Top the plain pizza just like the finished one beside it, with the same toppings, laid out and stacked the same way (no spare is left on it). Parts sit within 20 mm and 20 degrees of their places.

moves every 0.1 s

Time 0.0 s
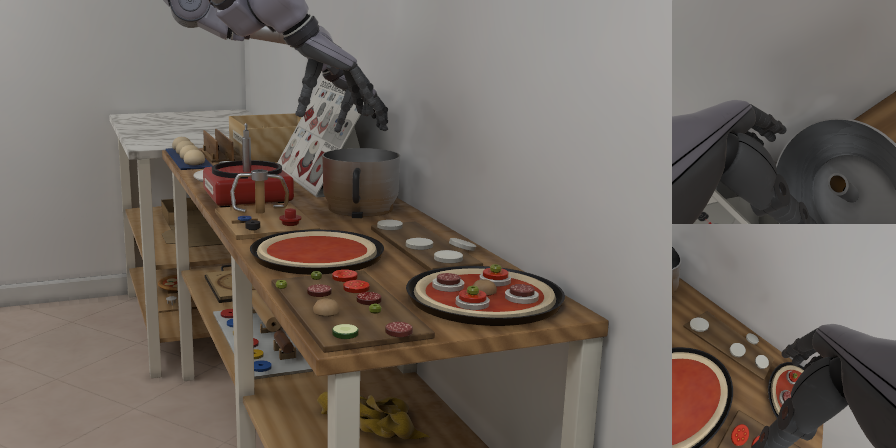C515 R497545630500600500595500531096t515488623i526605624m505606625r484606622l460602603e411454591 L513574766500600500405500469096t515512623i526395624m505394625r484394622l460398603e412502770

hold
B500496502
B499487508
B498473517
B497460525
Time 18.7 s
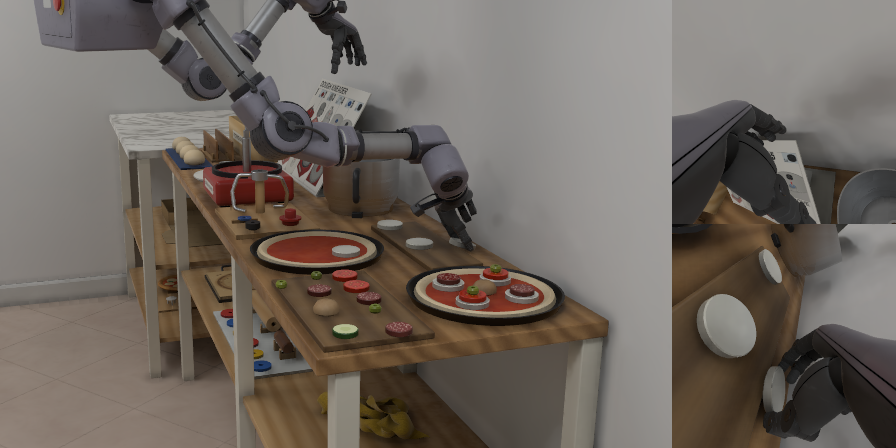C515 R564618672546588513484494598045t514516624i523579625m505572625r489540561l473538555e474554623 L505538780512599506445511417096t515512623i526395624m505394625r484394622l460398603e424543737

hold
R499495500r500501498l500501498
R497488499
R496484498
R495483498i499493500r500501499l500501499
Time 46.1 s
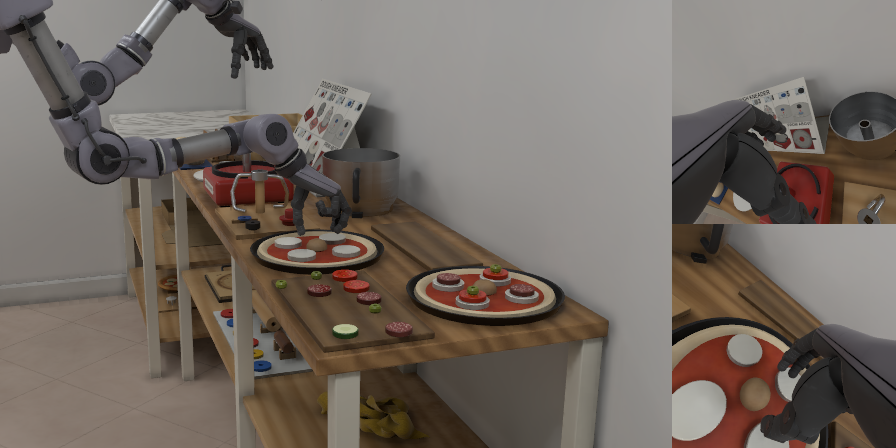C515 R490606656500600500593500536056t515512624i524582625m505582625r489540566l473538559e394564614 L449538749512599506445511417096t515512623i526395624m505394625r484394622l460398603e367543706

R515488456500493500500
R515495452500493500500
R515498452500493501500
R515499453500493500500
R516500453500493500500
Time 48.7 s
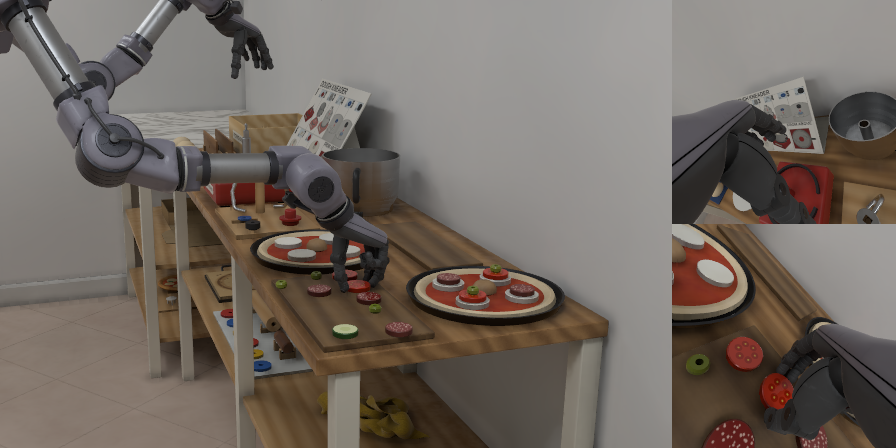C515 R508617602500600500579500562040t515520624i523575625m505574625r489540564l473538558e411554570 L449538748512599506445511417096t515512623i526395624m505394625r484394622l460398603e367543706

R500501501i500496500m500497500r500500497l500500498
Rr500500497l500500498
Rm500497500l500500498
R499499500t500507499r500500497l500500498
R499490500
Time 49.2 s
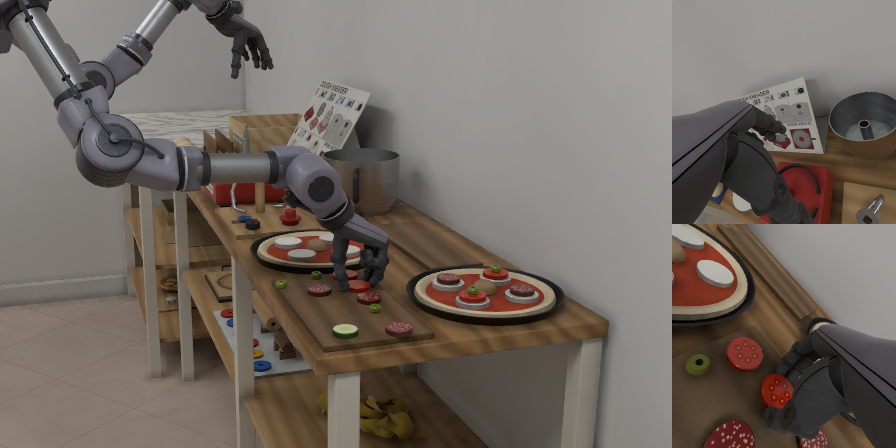C515 R507617602500600500579500562038t515520624i523574625m505573625r489540560l473538554e411554570 L449538748512599506445511417096t515512623i526395624m505394625r484394622l460398603e367543706

R499478503i500496499m500497499r500501498l500501498
R499469516
R496469532
R493479546
R492490552
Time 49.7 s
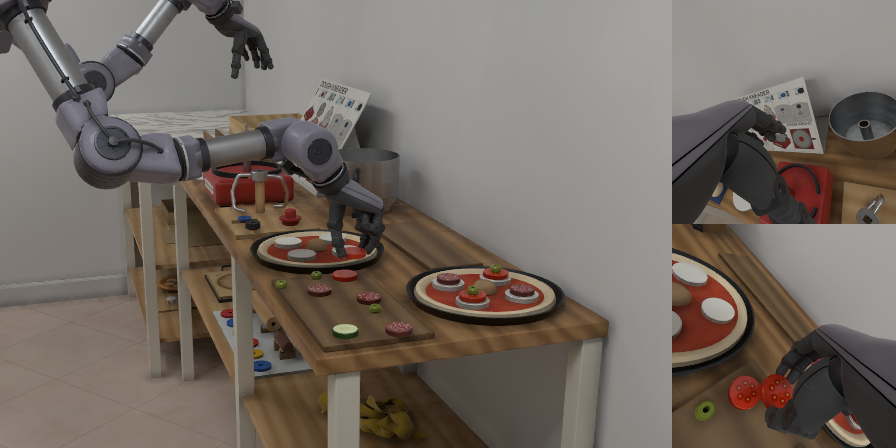C515 R506604614500600500579500561037t515521624i523573625m505573625r488541558l473539553e410556574 L449538748512599506445511417096t515512623i526395624m505394625r484394622l460398603e367543706

R492497553
R492499554
R491500555i500497500r500501499l500501499
R491500555
R492500555
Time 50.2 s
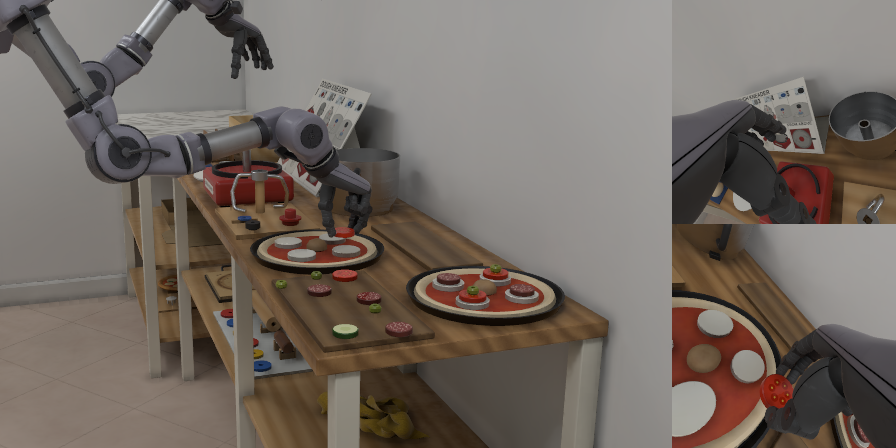C515 R501603643500600500579500561037t515521624i523573625m505573625r488542557l472539552e408560599 L449538748512599506445511417096t515512623i526395624m505394625r484394622l460398603e367543706

R492501552
R492501552
R491504553
R492513548
R494523540
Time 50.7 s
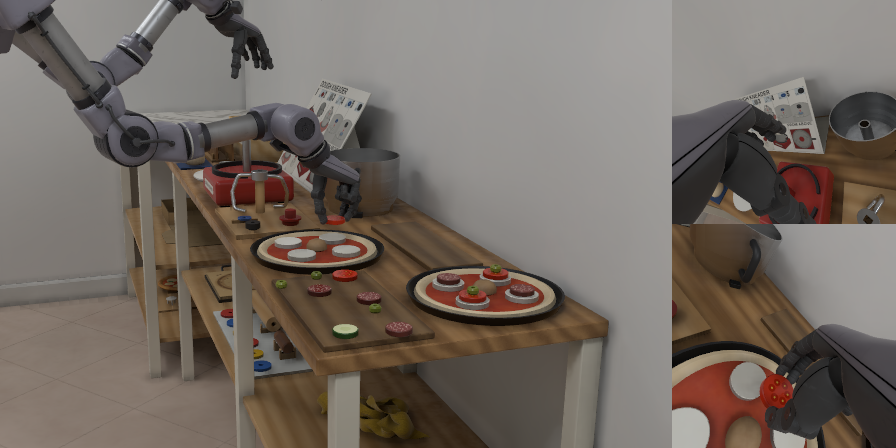C515 R497606671500600500579500561037t515521624i523573625m505573625r488542557l472540552e406556622 L449538749512599506445511417096t515512623i526395624m505394625r484394622l460398603e367543706

R496526524
R499521508t501505500i500498500
R500513500t500502500i500499500m500499500
R500506499t500499500i500501500m500501500
hold
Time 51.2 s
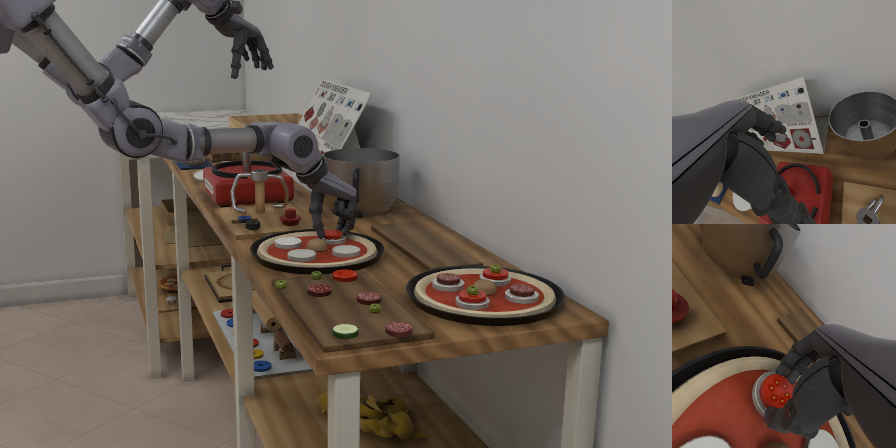C515 R496615677500600500579500562038t515520624i523574625m505573625r488542557l472540552e406554627 L449538748512599506445511417096t515512623i526395624m505394625r484394622l460398603e367543706

Rt500499500i500501500m500501500
Rt500499500i500501500m500501500
Rt500497500i500504500m500504500
Rt500495500i501505500m500507500r500499503l500499502
Rm500508500r500499505l500499504
Rr500498506l500498505
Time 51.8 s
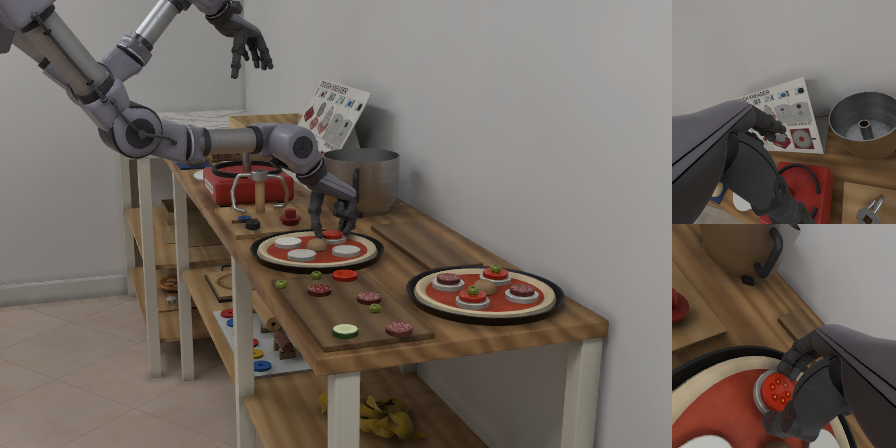C515 R496615677500600500579500561049t514515624i523579625m505579625r488541560l473539554e406554627 L449538748512599506445511417096t515512623i526395624m505394625r484394622l460398603e367543706

Rm500503501r500499505l500499505
R500497500t501498500i500502500m500500501r500499504
R500487498r500500502l500500502
R501478494i500502500r500500501
R503475478t500499500l500500501
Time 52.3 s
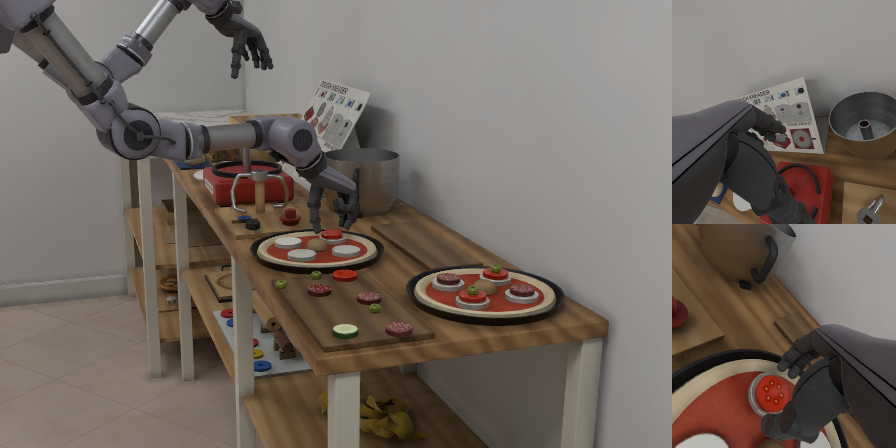C515 R496610676500600500579500561054t515513624i524581625m505582626r489540566l473538559e405555626 L449538749512599506445511417096t515512623i526395624m505394625r484394622l460398603e367543706

R505477461
R506486450
R506494446
R506499447
R507500446
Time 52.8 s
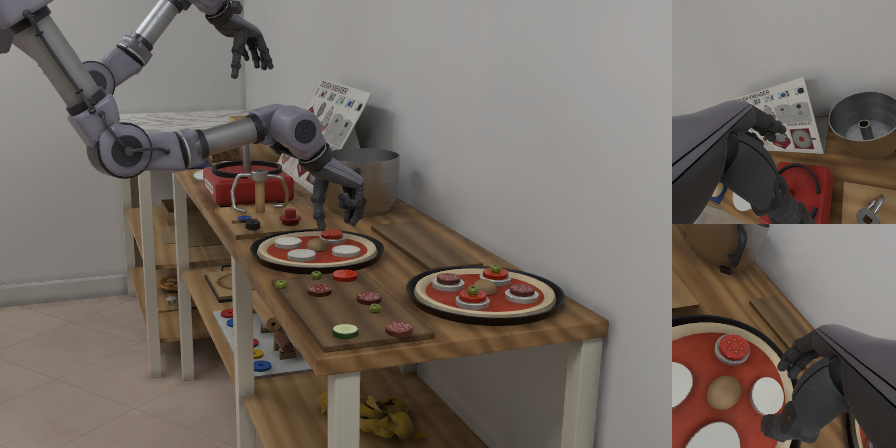C515 R499603651500600500579500561055t515512624i524582625m505582626r489540566l473538560e406561606 L449538749512599505445511417096t515512623i526395624m505394625r484394622l460398603e367543706

R507500445
R506501446
R506504446
R506508450
R505514464
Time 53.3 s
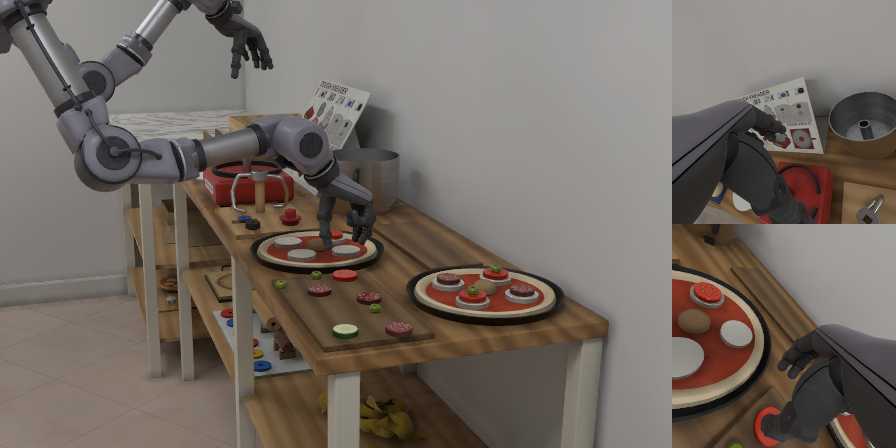C515 R502605622500600500579500562055t515512624i524582625m505582626r489540566l473538560e408559580 L449538748512599505445511417096t515512623i526395624m505394625r484394622l460398603e367543706

R503518480
R500513493
R500505498
hold
hold
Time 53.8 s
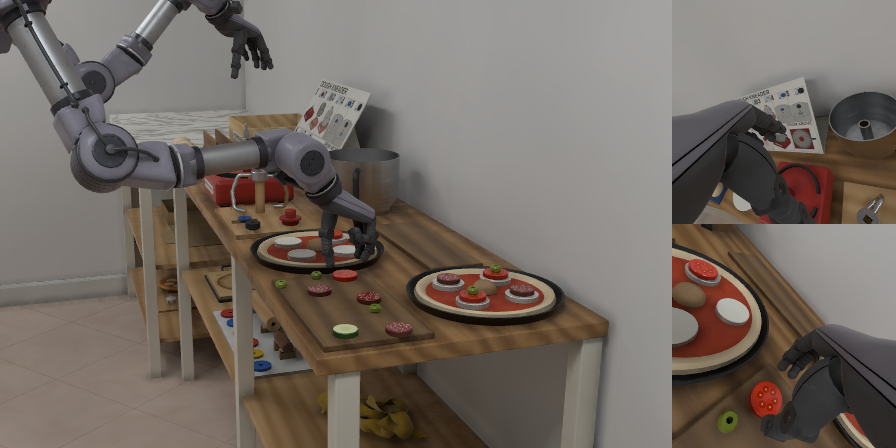C515 R503610617500600500579500562055t515512624i524582625m505582626r489540566l473538560e408558576 L449538748512599506445511417096t515512623i526395624m505394625r484394622l460398603e367543706

hold
hold
R499508500
R498515501
R497517501
R499514501t500502500i500498500m500498500
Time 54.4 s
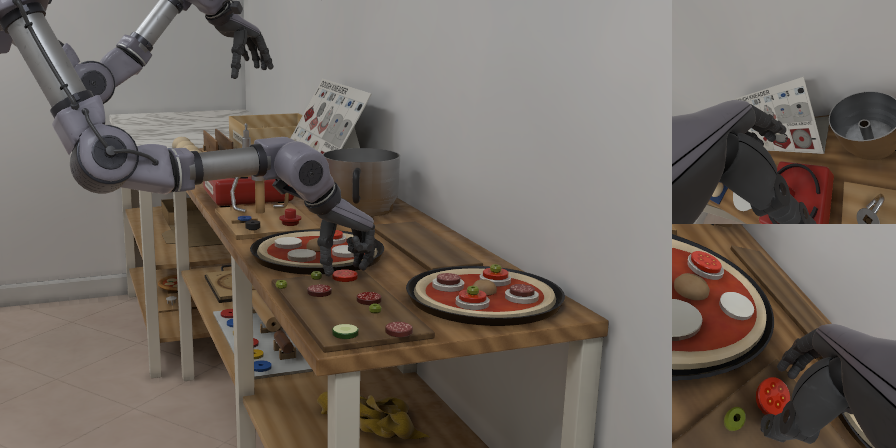C515 R502615617500600500579500562055t515512624i524582625m505582626r489540566l473538560e407559578 L449538749512599506445511417096t515512623i526395624m505394625r484394622l460398603e367543706

R501508500t500506500i500495500m500494500
Rt500509500i499492500m500491500
Rt500510500i499490500m500490500
Rt500504500i500495500m500494500
Rt500500499i500499500m500499500
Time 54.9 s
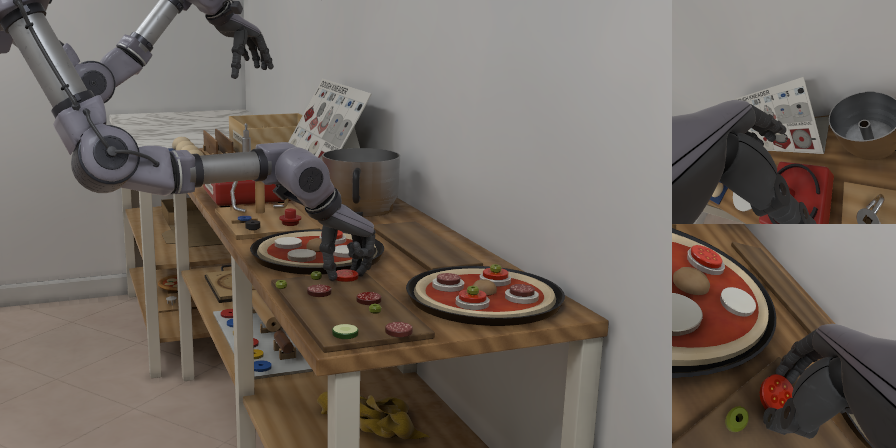C515 R503617617501600500579500562040t515519625i523573626m505573626r489540566l473538560e407559579 L449538748512599506445511417096t515512623i526395624m505394625r484394622l460398603e367543706

Rt500505499i500499500m500498499r500500499l500500499
Rt500507499i500498500m500497499r500500497l500500497
Rt500508499i500496499m500496499
Rm500495499r500500497l500500498
Rt501507499r500500497l500500498
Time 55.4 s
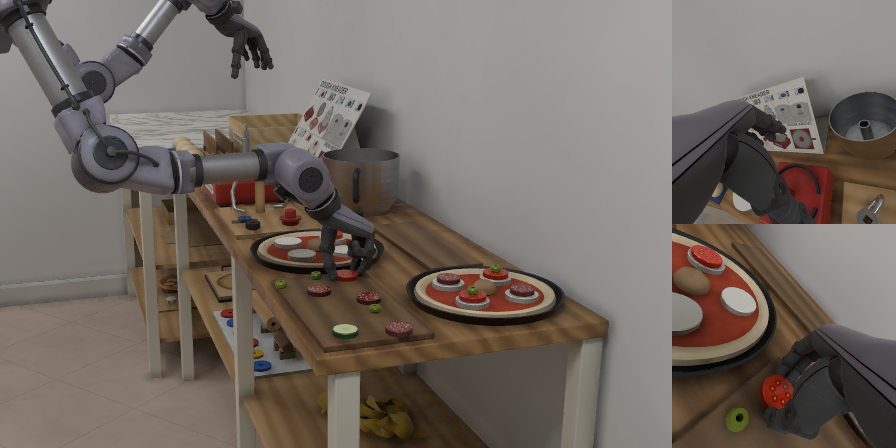C515 R503617617500600500579500562038t515520624i523573625m505573625r489540562l473538556e407559579 L449538749512599506445511417096t515512623i526395624m505394625r484394622l460398603e367543706

R500499500l500500498
R500491500r500500497l500500498
R499480502500501500500
R492471512500503500500r500501498l500501498
R484468523500505500500
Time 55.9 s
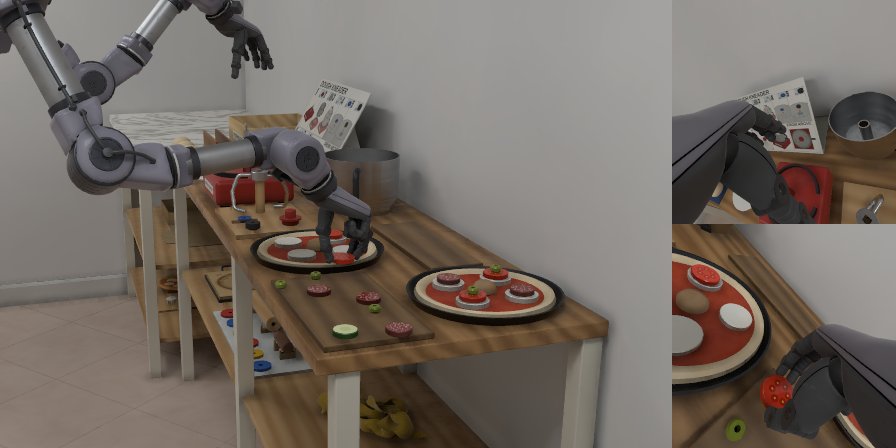C515 R500608620500600500581500559037t515520624i523572625m505572625r488541558l473538553e406559578 L449538748512599505445511417096t515512623i526395624m505394625r484394622l460398603e367543706

R477478534500505500500
R472489540500506501500r500501499l500501499
R470498543500506501500
R471505542500505500500
R474515538500505500500
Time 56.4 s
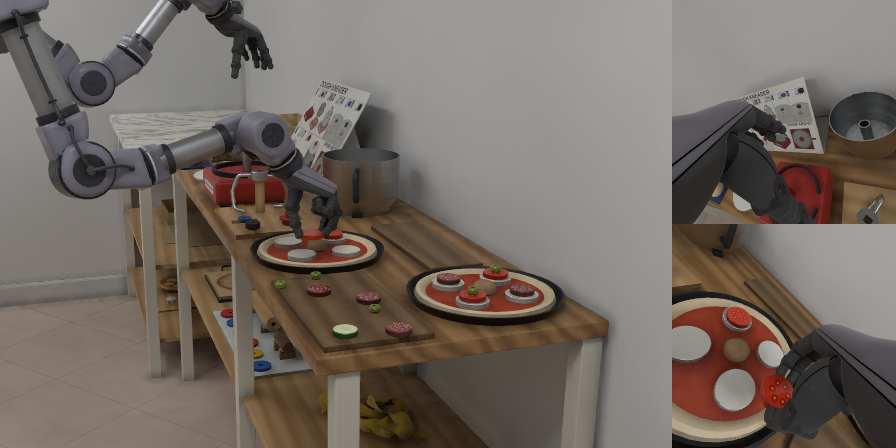C515 R485605642500600500586500550037t515520624i523572625m505572625r488542557l472539552e393566594 L449538749512599506445511417096t515512623i526395624m505394625r484394622l460398603e367543706

R479523530500505500500
R487525517
R495522506t500505499m500497499
R500512500t500502500i500499500m500499500
R501504500t500499500i500501500m500501500
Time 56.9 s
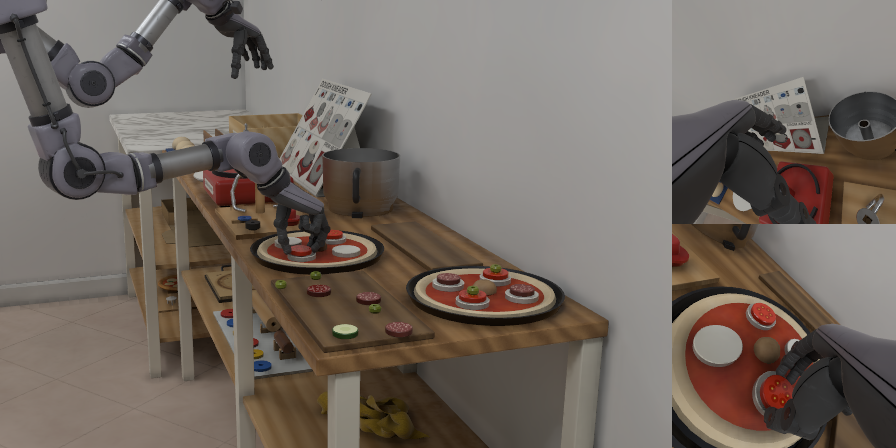C515 R481615648500600500588500547038t515520624i523573625m505572626r488542557l472539552e386568603 L449538748512599506445511417096t515512623i526395624m505394625r484394622l460398603e367543706

hold
Rt500499500i500501500m500501500
Ri500501500m500502500
Rt500497500i500503500m500504500
Rt500494500i501505500m500508500r500499503l500499502
Rt500495500i500505500m500508500r500499505l500499504
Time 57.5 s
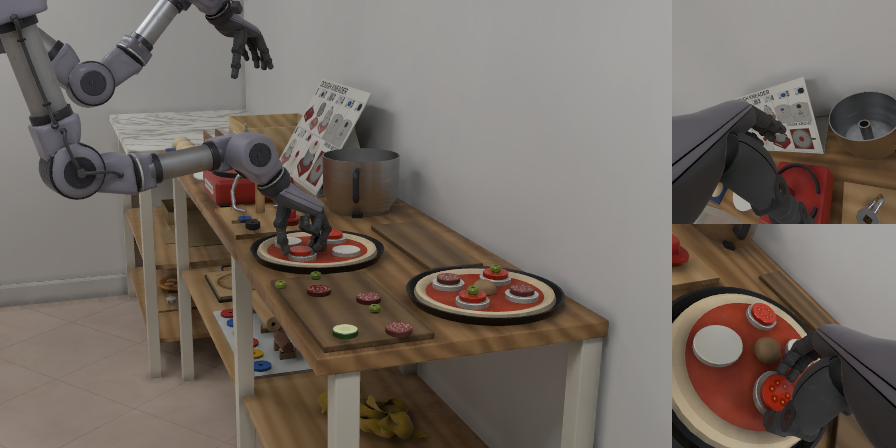C515 R481615648500600500588500547046t515515624i523577625m505577625r488541558l473539553e386568603 L449538748512599506445511417096t515512623i526395624m505394625r484394622l460398603e367543706

Rt500498500m500507500r500499506l500499505
Rm500501500r500499505l500499505
R500498500m500498500
R501489499r500500502
R503479495500501500500
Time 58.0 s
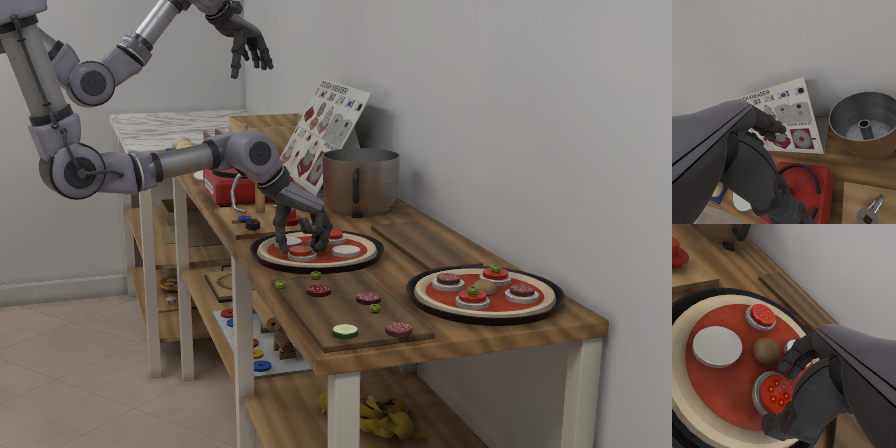C515 R481613648500600500588500547052t515513624i523579625m505581625r489540565l473538559e386568603 L449538749512599506445511417096t515512623i526395624m505394625r484394622l460398603e367543706

R510475482500502500500r500500501
R517477467500503500500
R521485458500504500500
R523492455500504500500
R524497454500503501500
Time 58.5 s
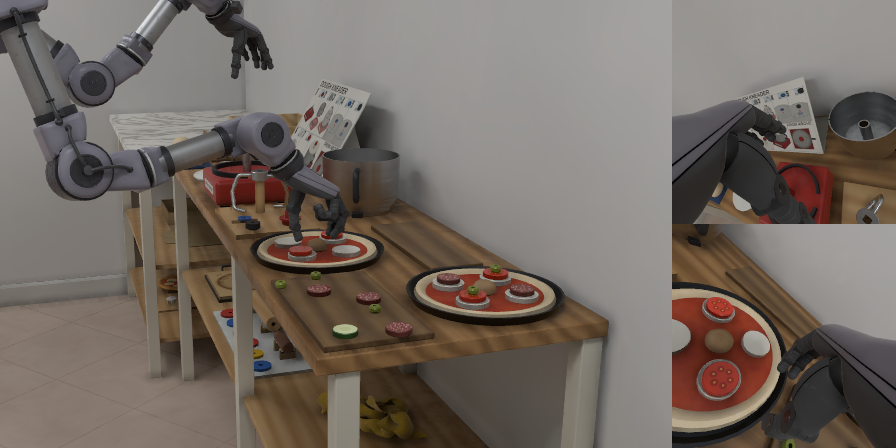C515 R490603631500600500591500542052t515513624i523580625m505580625r489540566l473538559e394566588 L449538748512599505445511417096t515512623i526395624m505394625r484394622l460398603e367543706

R524499454500503500500
R525500453500504500500
R524501453500504500500
R525500453500504500500
R524501454500504500500
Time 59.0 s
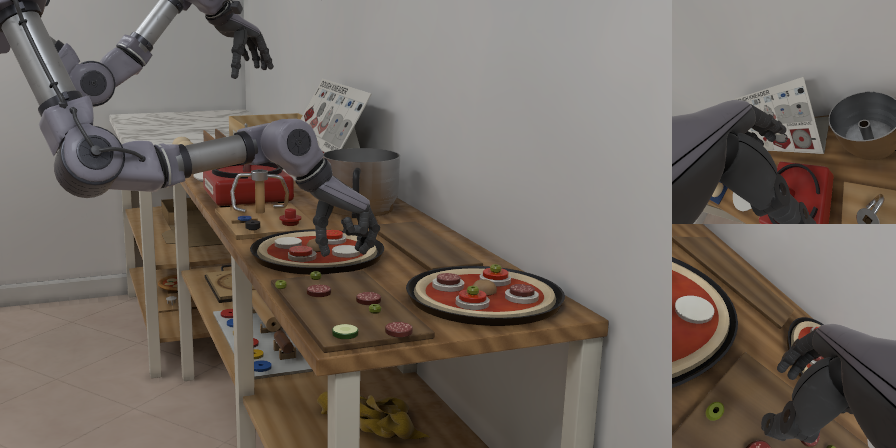C515 R503603606499600500593501536052t515513624i523580625m505580625r489540566l473538559e404557568 L449538748512599505445511417096t515512623i526395624m505394625r484394622l460398603e367543706

R524504454500504499500
R522508457500503499500
R515514471500502500500
R508518485
R503513495499501499500
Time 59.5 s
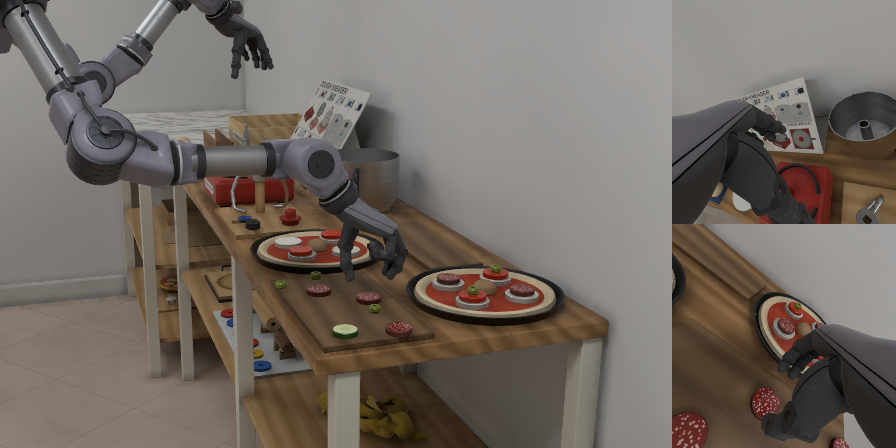C515 R513609587499600500595500532052t515513624i523580625m505580625r489540566l473538559e411551562 L449538748512599506445511417096t515512623i526395624m505394625r484394622l460398603e367543706

R500505499
hold
hold
hold
hold
R499508500
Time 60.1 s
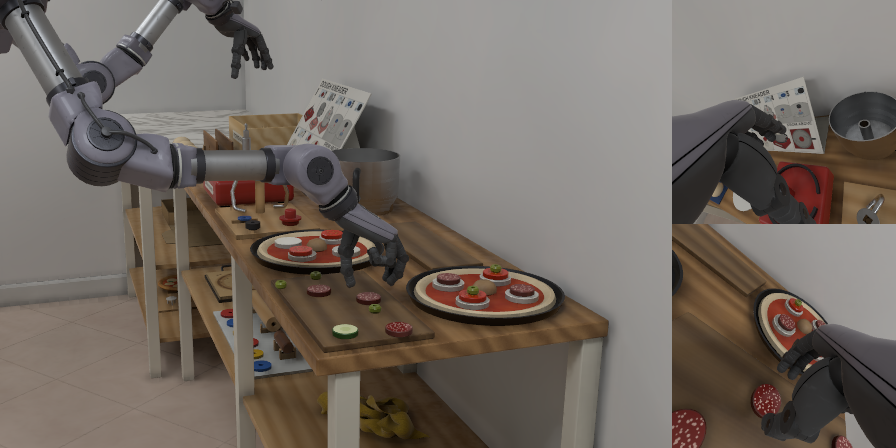C515 R513610587500600500595500531052t515513624i523580625m505580625r489540566l473538559e411552563 L449538748512599506445511417096t515512623i526395624m505394625r484394622l460398603e367543706

R498515500
R498517500501500501500
R499513500t500502500i500498500m500498500
R501507500t500505500i500495500m500495500
R501503500t500508500i499492500m500492500
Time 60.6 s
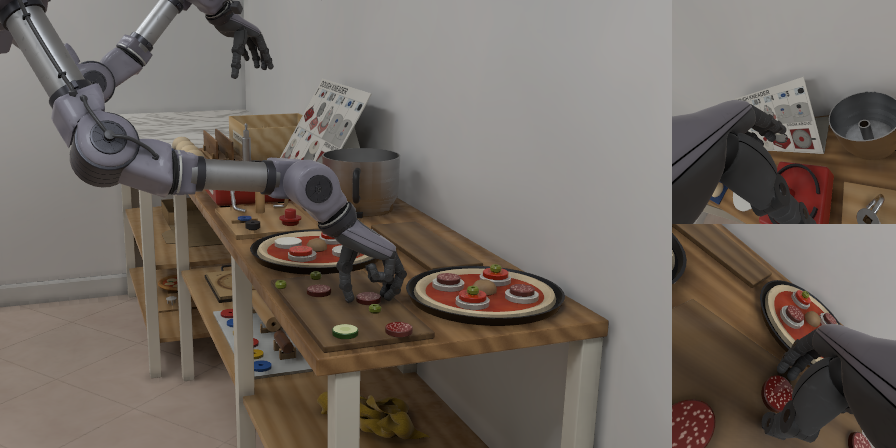C515 R512617587500600500595500531048t515515624i523577625m505578625r489540566l473538559e411553566 L449538748512599506445511417096t515512623i526395624m505394625r484394622l460398603e367543706

Rt500510500i499490500m500490500
Rt500509500i500495500m500495500
Rt500498500i500501500m500495500
Rt500502499i500498499m500498499
Rt501506499i500495499m500497499r500500497l500500498
Rt501508499
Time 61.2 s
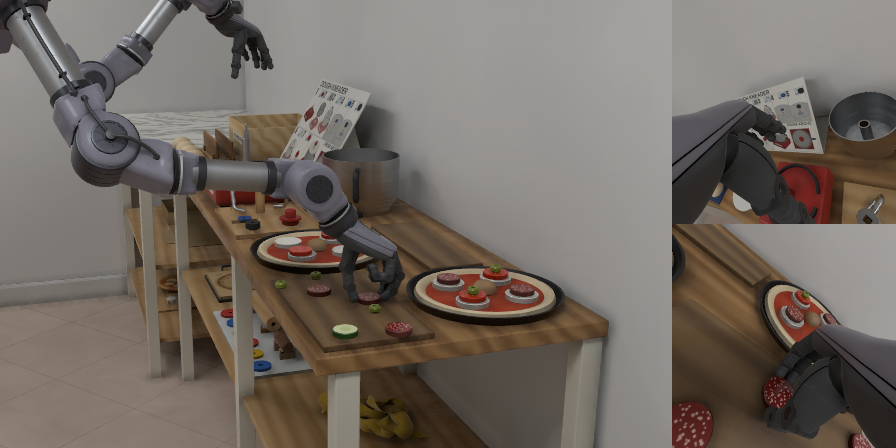C515 R512617587500600500595500531035t515521624i523571625m505571625r489540564l473538558e411553566 L449538748512599506445511417096t515512623i526395624m505394625r484394622l460398603e367543706

Ri500497500r500500497l500500497
R500501500t500508499i500496500r500500497
R500499500m500497500l500500498
R500491500m500497499r500500497l500500498
R500481503500498500500t501507499m500496499r500501497l500501498
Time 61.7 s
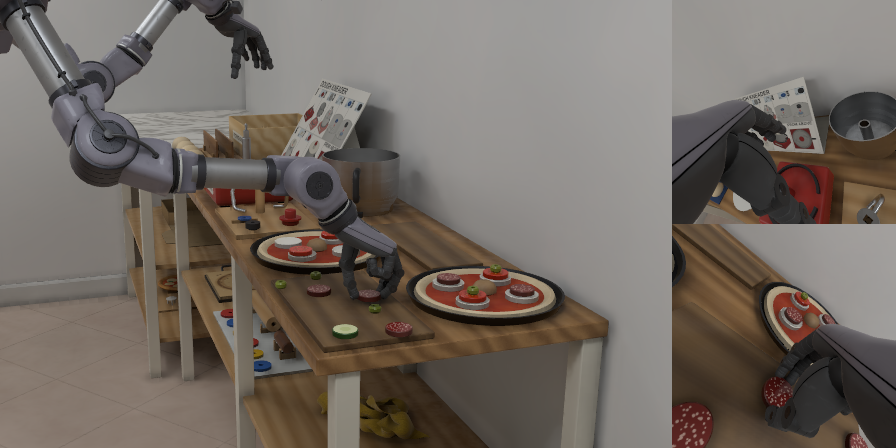C515 R512615587499600500595501532034t514522624i523570626m505570625r489540560l473538554e411553565 L449538749512599506445511417096t515512623i526395624m505394625r484394622l460398603e367543706

R499471513500495499500
R497469526500492500500
R495477539500491500500m500497499r500501499l500501499
R494488546500490500500
R493495550500490500500
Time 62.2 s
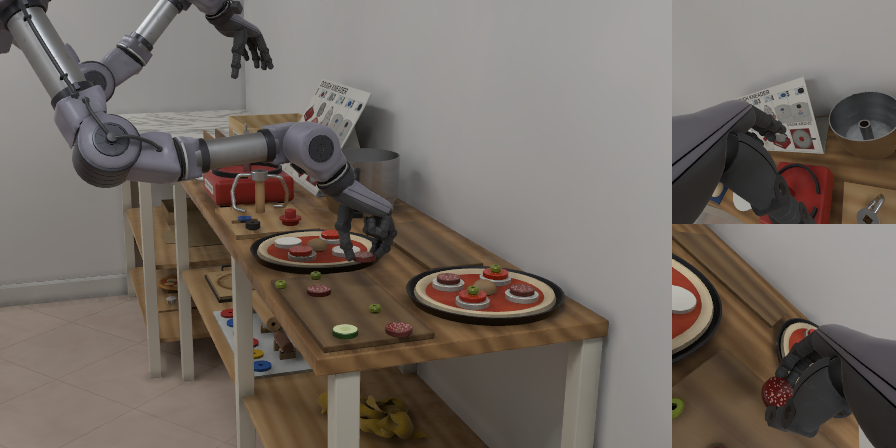C515 R510603605500600500589500546034t515522624i523570626m505570625r488542557l472539553e411554568 L449538749512599506445511417096t515512623i526395624m505394625r484394622l460398603e367543706

R494499551500490500500
R494500551500490500500
R494500550500490501500
R493500551501490501500
R494500550501490500500
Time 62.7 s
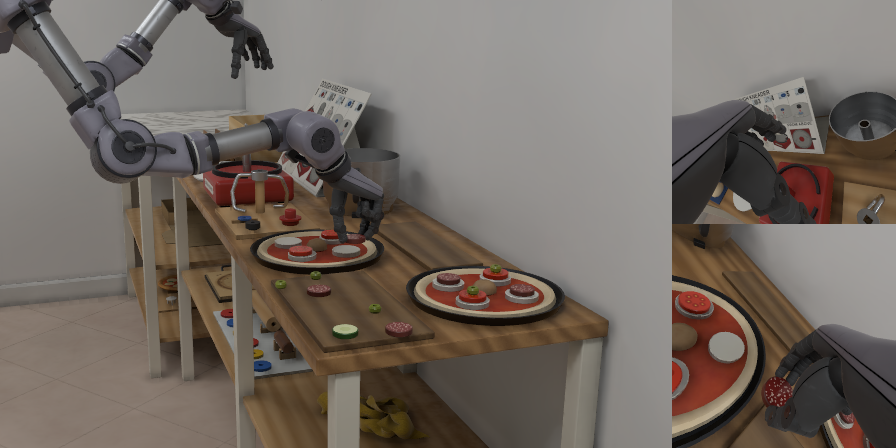C515 R507603632500600500579500562034t515522624i523570626m505570625r488542557l472539553e412558589 L449538748512599506445511417096t515512623i526395624m505394625r484394622l460398603e367543706

R493502550500490500500
R493505548500490500500
R494514542500491500500
R496523533500492500500
R497525519
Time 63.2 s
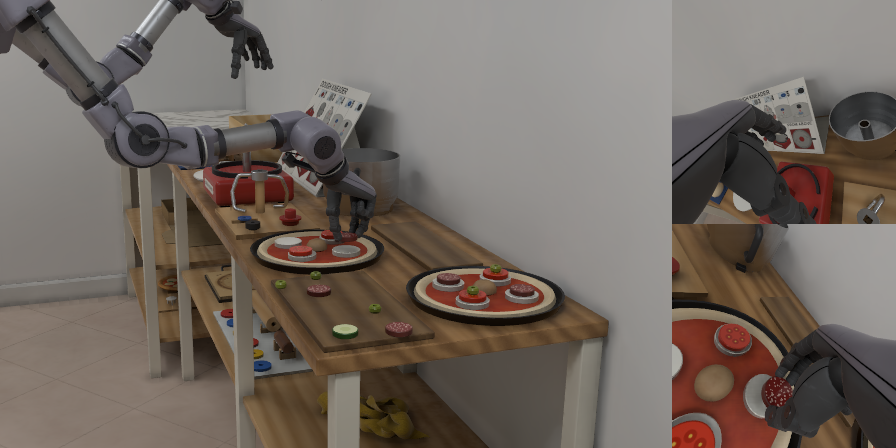C515 R504610655499600500567501574034t515522624i523570626m505570625r488542557l472539553e413556608 L449538749512599506445511417096t515512623i526395624m505394625r484394622l460398603e367543706

R499520507500498499500t501505499i500497499m500498499
R500511500t500502500i500499500m500499500
R501504499t500499500i500501500m500501500
R501501500
Rt500499500i500501500m500501500
Ri500502500m500501500
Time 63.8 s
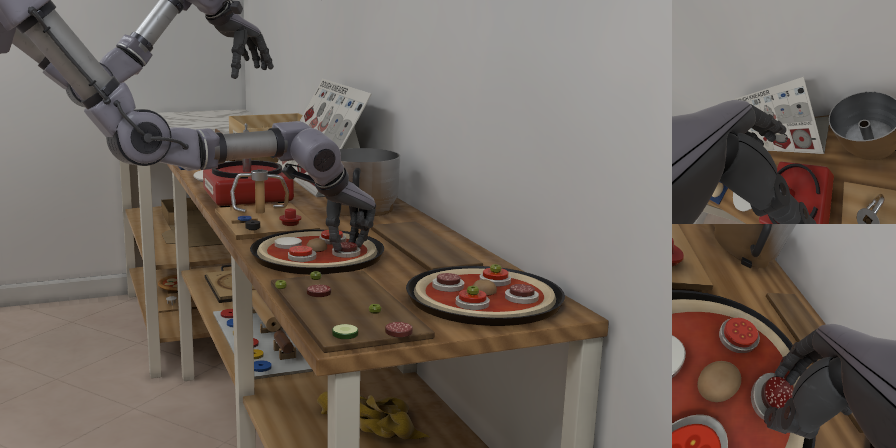C515 R504615655500600500567500575037t515519625i523572626m505572625r488542557l472539553e414555610 L449538748512599506445511417096t515512623i526395624m505394625r484394622l460398603e367543706

Rt500497500i500504500m500503500
Rt500495500i501507500m500507500r500499502l500499502
Ri500505500m500507500r500499505l500499504
Rt500499500m500506500r500499506l500499505
Rm500501500r500499505l500499504
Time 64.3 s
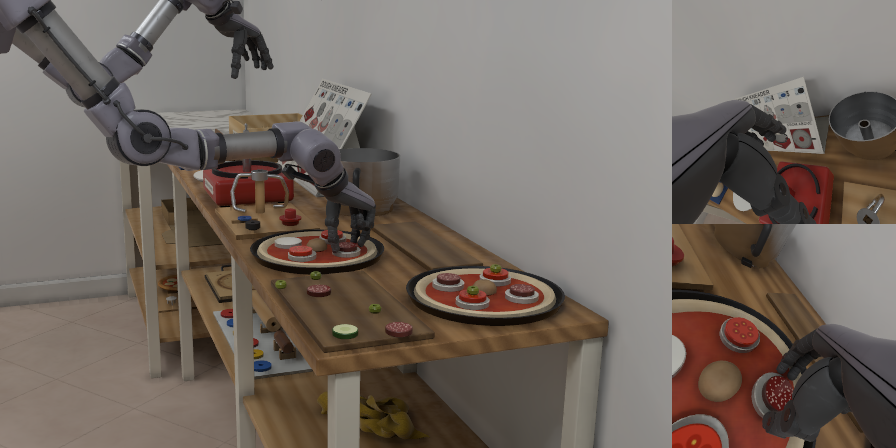C515 R504615655500600500567500574048t515515625i523578626m505580625r489540563l473538557e414555610 L449538748512599506445511417096t515512623i526395624m505394625r484394622l460398603e367543706

R500498499t500499500i500501500r500499503
R500488498i500502500m500501500r500500502
R499477494m500501500l500500501
R496474479500498500500r500500501
R492478462500496501500
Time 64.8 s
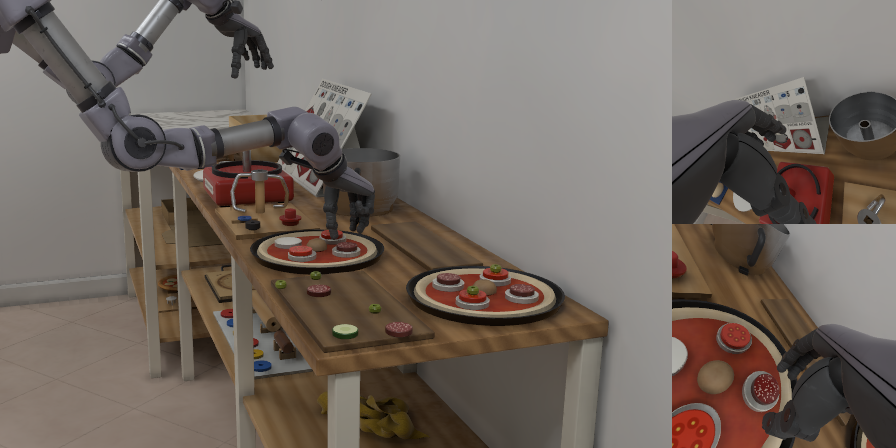C515 R502606649501600500565500576050t514515625i523580626m505580625r489540566l473538559e412557605 L449538749512599506445511417096t515512623i526395624m505394625r484394622l460398603e367543706

R490486451500496501500
R489493447500496500500
R489499448500495500500
R489500447500495501500
R490500447500496501500
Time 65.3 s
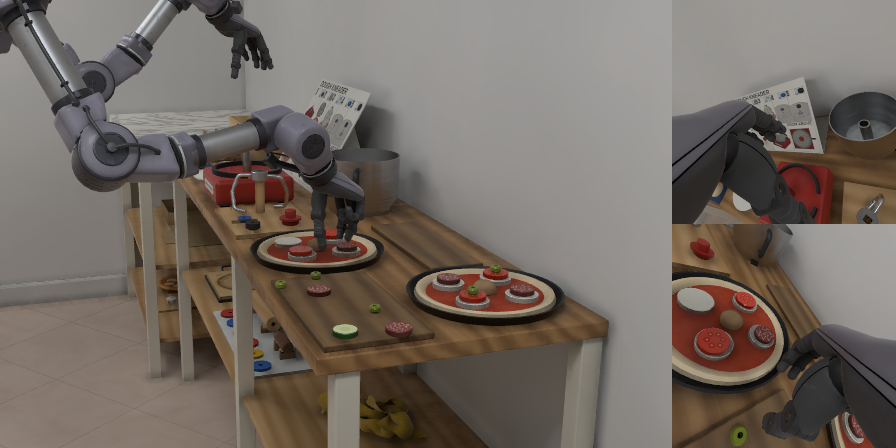C515 R496603621500600499559500581051t514514625i523580626m505580625r489540566l473538559e408557575 L449538748512599505445511417096t515512623i526395624m505394625r484394622l460398603e367543706

R490501448501496501500
R489505447501496500500
R490508451500496500500
R493515464500497501500
R497519480500498500500
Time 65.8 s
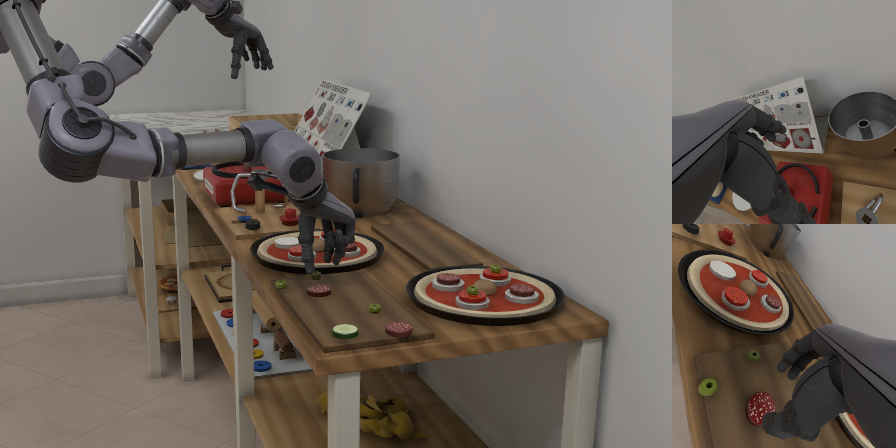C515 R492608597500600500553500585051t514514625i523580626m505580625r489540566l473538559e405547550 L449538748512599505445511417096t515512623i526395624m505394625r484394622l460398603e367543706

R498513493500499500500
hold
hold
R501500500
R500502500
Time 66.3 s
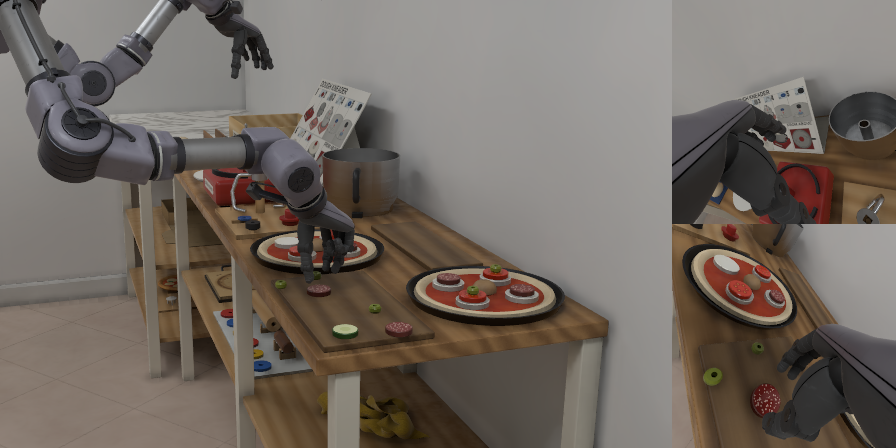C515 R491610597500600500553500585051t514514625i523580626m505580625r489540566l473538559e405547549 L449538748512599506445511417096t515512623i526395624m505394625r484394622l460398603e367543706

R499509500
R499515500
R499516500
R499515500t501502500i500498500m500498500
R500509500t501506500i499494500m500495500
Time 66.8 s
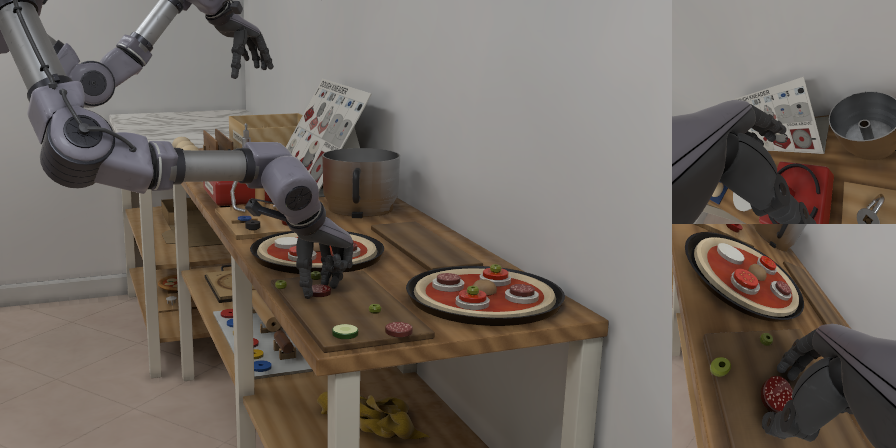C515 R491617597500600500553500585049t515515625i523579626m505579625r489540566l473538559e404550553 L449538748512599506445511417096t515512623i526395624m505394625r484394622l460398603e367543706

Rt500509500i499491500m500492500
Rt500511500i499489500m500490500
Rt500505500i499494500m500495500
R499502500t500500499m500499500
Rt501505499i500496499m500499499r500500499l500500499
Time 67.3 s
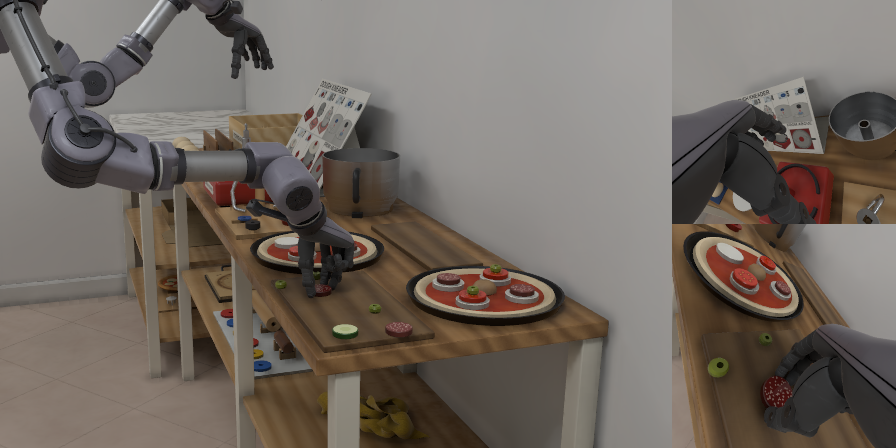C515 R491617597500600500553500585036t515520625i523571626m505571625r489540566l473538559e405550554 L449538748512599506445511417096t515512623i526395624m505394625r484394622l460398603e367543706

Rt501509498i500496499m500497499r500500497l500500497
hold
Ri500495499r500500497l500500497
Rm500497499r500500497
R499500500r500500497l500500498
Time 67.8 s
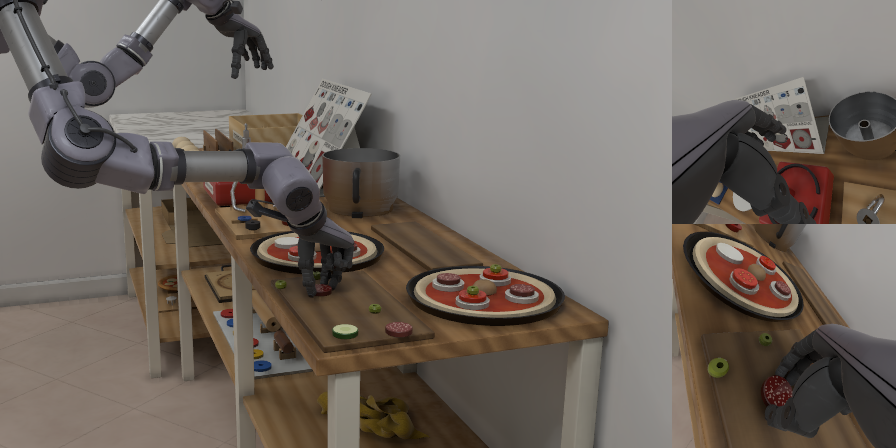C515 R491617597500600500553500585033t515522624i523571626m505570625r489540561l473538555e405550554 L449538749512599506445511417096t515512623i526395624m505394625r484394622l460398603e367543706

R499490500r500500497l500501498
R498479503
R497470515
R493470530t500507499r500501499l500501498
R490478544
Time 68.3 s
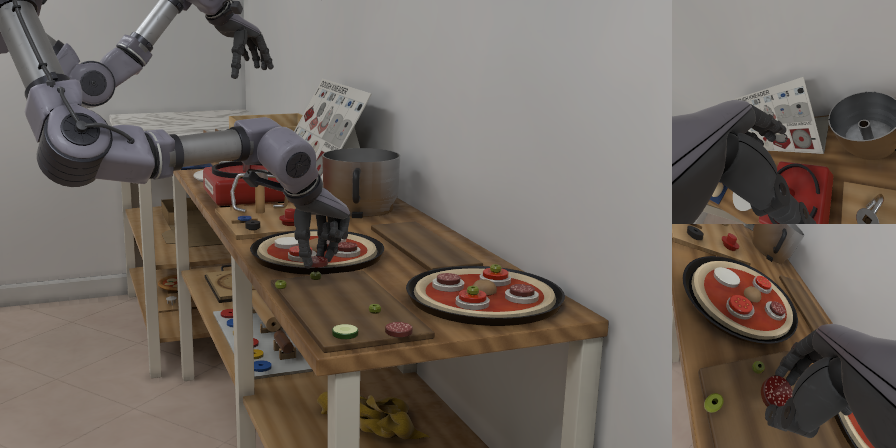C515 R489605605500600500553500585033t515522624i523571626m505570625r488541558l473539553e404549551 L449538748512599505445511417096t515512623i526395624m505394625r484394622l460398603e367543706

R488489551
R488497552r500501499
R488499553
R488500553
R488500554
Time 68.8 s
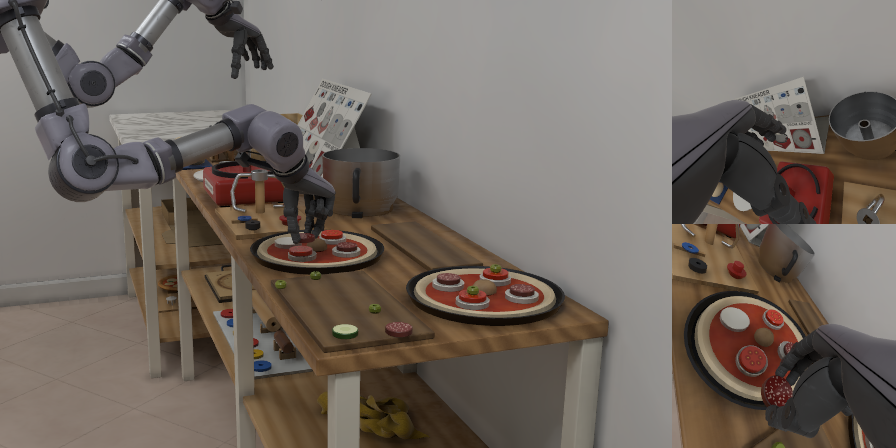C515 R483603634500600500553500585033t514522624i523571626m505570625r488542557l472539552e399562576 L449538748512599506445511417096t515512623i526395624m505394625r484394622l460398603e367543706

R488500553
R488500553
R488501552
R488504551
R489514546
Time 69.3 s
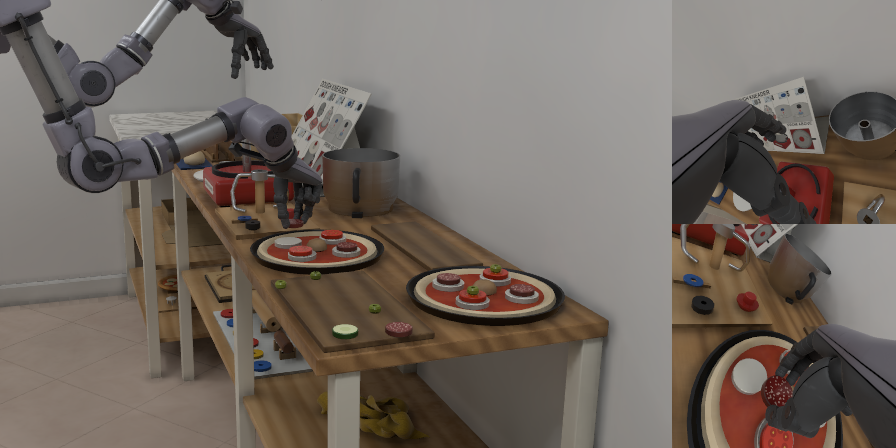C515 R476605662500600500553500585033t514522624i523571626m505570625r488542557l472539552e393566606 L449538749512599506445511417096t515512623i526395624m505394625r484394622l460398603e367543706

R491522538
R495524522
R498522508t501505499i500496499
R500513500t500502500i500499500m500499500
R500506499t500499500i500501500m500501500
